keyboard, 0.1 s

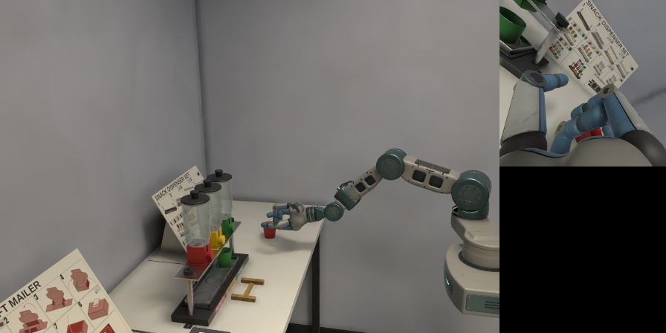R 44 729 1771, -95 19 24, 25 -1 97, 75, tips 0 -47 158, -11 0 122, 0 47 158, 24 0 96. Base. Camera 851, -1 28 96, 100 4 0

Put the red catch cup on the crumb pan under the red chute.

> d3 f1 w21
